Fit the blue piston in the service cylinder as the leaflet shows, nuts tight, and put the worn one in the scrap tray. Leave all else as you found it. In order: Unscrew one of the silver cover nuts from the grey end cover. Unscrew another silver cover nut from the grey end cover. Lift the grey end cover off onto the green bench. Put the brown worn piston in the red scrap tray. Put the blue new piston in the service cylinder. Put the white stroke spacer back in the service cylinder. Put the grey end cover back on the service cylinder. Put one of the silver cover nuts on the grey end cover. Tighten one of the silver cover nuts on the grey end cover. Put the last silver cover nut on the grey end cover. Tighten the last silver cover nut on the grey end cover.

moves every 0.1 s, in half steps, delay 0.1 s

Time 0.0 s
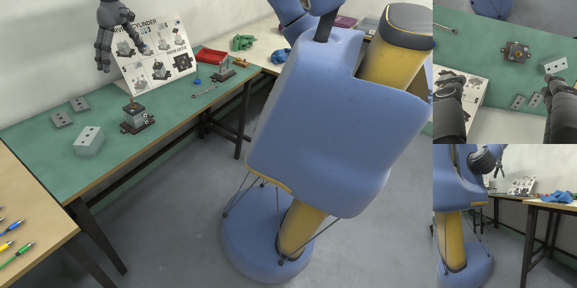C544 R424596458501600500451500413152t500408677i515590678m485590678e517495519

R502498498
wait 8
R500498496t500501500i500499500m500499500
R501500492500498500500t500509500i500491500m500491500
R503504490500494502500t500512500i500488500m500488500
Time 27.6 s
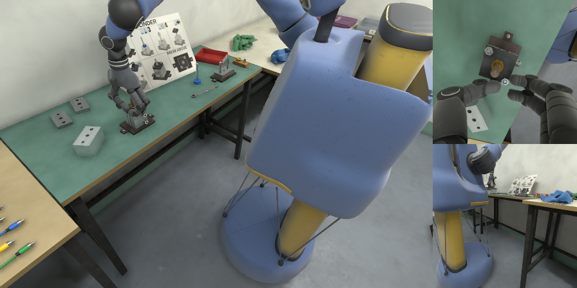C544 R429636431500600500588500453013t500481659i515518661m485516659e503503504

R496502502500590500500i500495500m500495500
R500500500500556500500t500499500i500499500m500495500
Ri500500499m500495500
Rm500495500
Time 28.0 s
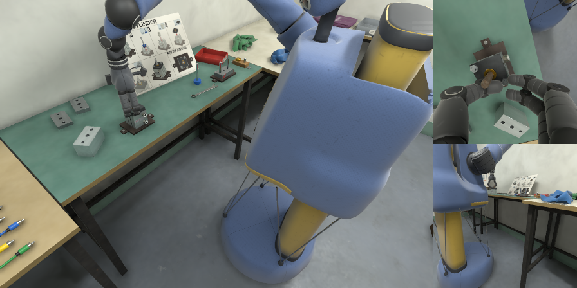C544 R428636432500600499545500410006t500485659i515514661m485512660e499510510

Rt500504498i500495498m500498499
R502498498502492498500t500508496i500493497m500497497
R504498498502458500500t500507497m500499498
R506498495500422500500m500499499e516472476
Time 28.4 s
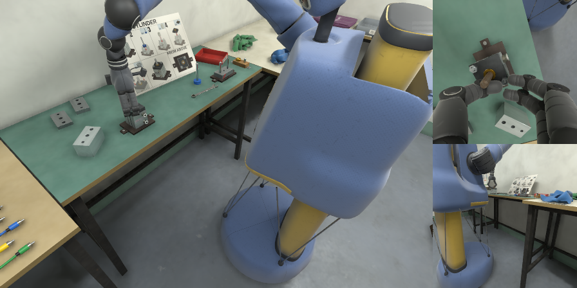C544 R428636432500600500546500411004t500484659i515514661m485507659e499510509

R507498493500406500500t500507496i500492496m500499499
R508498495500402500500t500508495i500491496m500498499
R508498497500400502500t500510494i500490495m500497498e523468467
R508498497500402502500t500511494i500489495m500497499e524466465
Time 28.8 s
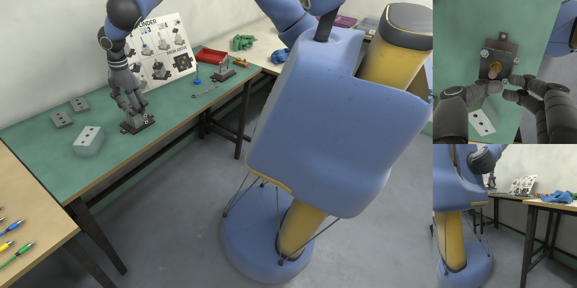C544 R429636431500600500591500458003t500485659i515515661m485506657e503503504

R508498499500400500500t500512493i500488494m500497499e522470465
R508498501500402500500t500512492i500487493e523472467
R508498501502404502500t500513492i500485493m500497499
R508498503502408502500t500510494i500489495m500498499
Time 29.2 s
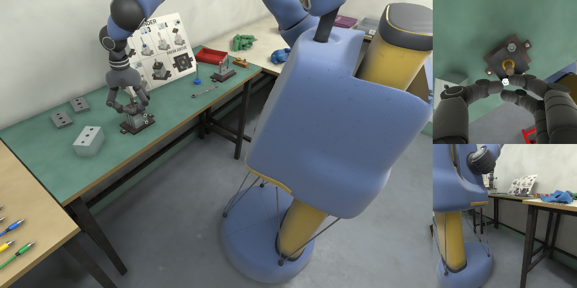C544 R430636431500600500595500531000t500486659i515515661m485503656e508495496

R504498504500442500500t500503498i500496498m500501500
R502498502500484500500t500499500i500501500
R500498500500536500500t500498500i500502500m500504501
R498498496500578500500t500497500i500504500m500504501e479524530
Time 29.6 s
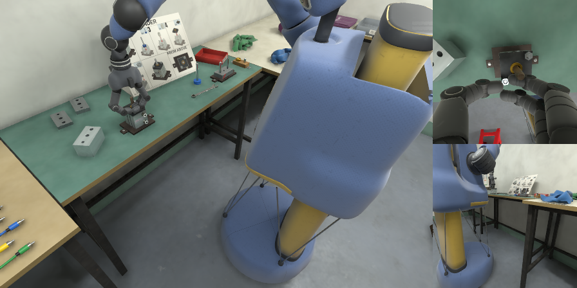C544 R431636431500600500573500569001t500485659i515515661m485502656e511492491

R496498496498596500500t500496500i500505500m500505501
R496498496500600500500i500503499m500509501e474532535
R496496496500600500500t500498499i500500499m500510502
R496498496500598500500t500500499i500498499m500508502
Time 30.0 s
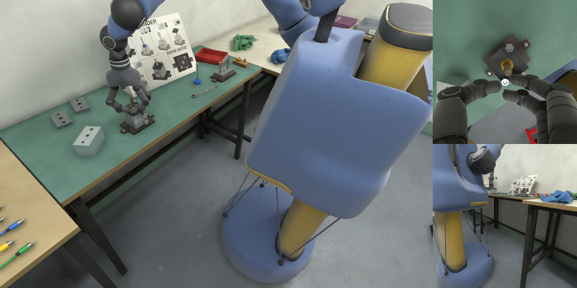C544 R430636431500600500600500508010t500481659i515519661m485508657e507498499

R496500500500598500500m500505502e473536529
R496500502500598500500t500506500i500496500m500498502
R496498500500596500500i500495500
R498500502500590498500t500505500i500495500m500496501e476536523
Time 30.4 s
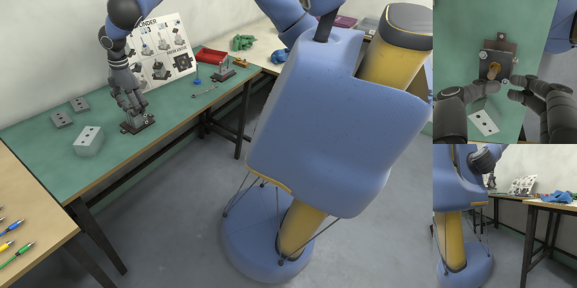C544 R429636432500600500578500437012t500482659i515517660m485515659e501505506

R500502500500558498500t500501500i500495500m500495500
R502500498t500499500i500499500m500495500
Rt500500499i500499499m500499500
R502500498502500500500t500505496i500496497m500498498
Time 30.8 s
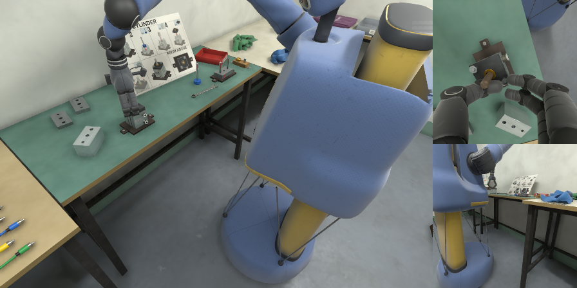C544 R428636432500600499544499410005t500485660i515513661m485510660e499510510

Rt500510494i500493496m500496496
R502498498500492500500t500507496i500494497m500497497
R504498496500458502500t500508495m500497498
R505498493500422502500t500509495i500492496m500498499e516474476
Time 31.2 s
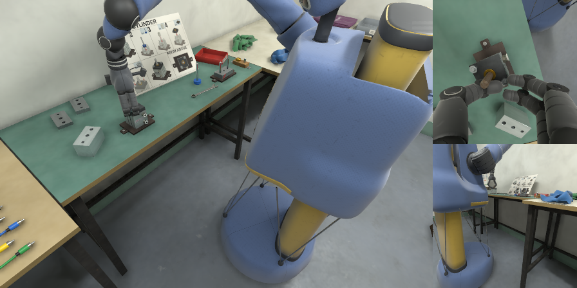C544 R428636432500600500546500411002t500485659i515514660m485506657e499510509

R505496493500406500500t500507496m500499500
R508496495502404500500t500508495m500499500
R508498495500404500500t500509494i500491495m500498499e523468467
R508496497500402500500t500511493i500490494
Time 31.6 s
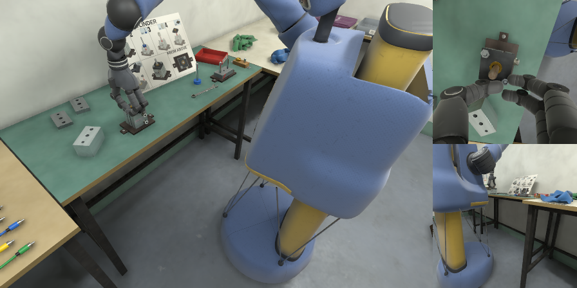C544 R429636431500600500591500458001t500486659i515514660m485505657e503503503

R508496499500402502500i500489494m500497499
R508496499500404502500t500512493i500487494m500497499
R508496501502404500500t500512493e522470463
R506496503502410500500t500509495i500490495e522472461
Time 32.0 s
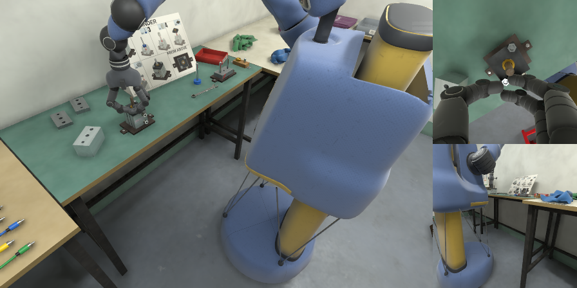C544 R430636431500600500595500532000t500486659i515514661m485502656e508496496

R504496502500442500500t500503498i500497498m500501500
R502496502500484500500t500500499i500500499
R500496500500536502500t500498499i500501499m500503500
R498496496500580502500t500497500i500503500m500504501e479524532
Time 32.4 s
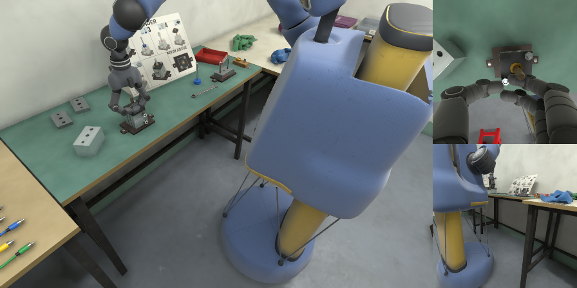C544 R431636431501600500572500569000t500486659i515514661m485502655e511492491

R496498496498596500500t500496500i500505501m500505501
R496498498498598500500i500504500m500509502e472534535
R496498498500598500500i500501500m500509503
R498498496500598500500m500508503
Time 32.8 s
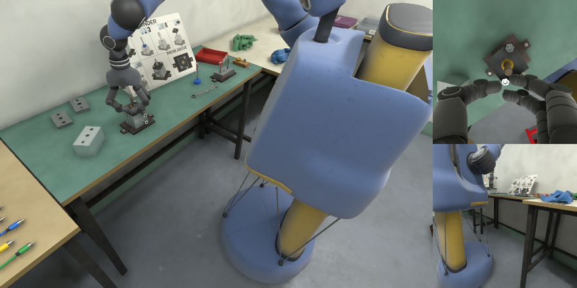C544 R430636431500600499600500509008t500482659i515518661m485508657e507498499

R496500498500598498500m500505502e473536527
R496500500500600498500t500506500i500495500m500497502
R496500500500600500500i500494500m500496501
R496502502500590500500e478534522
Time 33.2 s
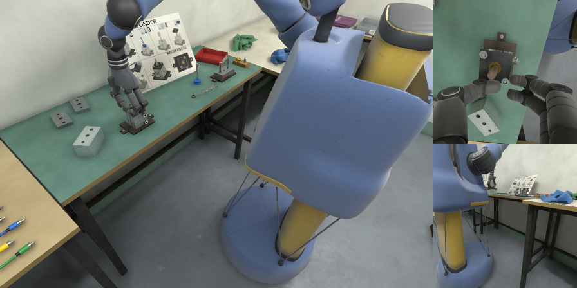C544 R429636431500600499578500437011t500482659i515517661m485515660e501505506

R500500502500556500500t500500499i500494499m500495499
R502498498502518500500t500502498i500497498m500498499
R502500498t500506496i500494496m500496498
Rt500511493i500491494m500494496
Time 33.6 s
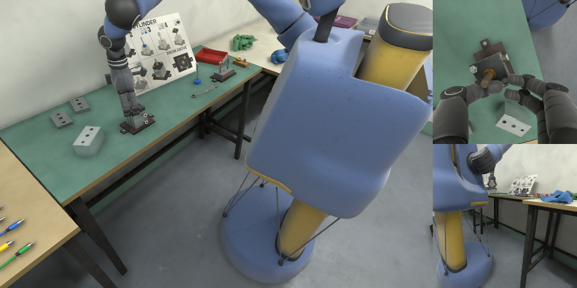C544 R428636432500600500544500410004t500485659i515513661m485509660e499510509

R502500498500492500500t500512493i500490494m500493496
R504498496500458500500t500512493i500488494m500494497
R505498493500422500500
R507498493500406500500t500512493e517470472
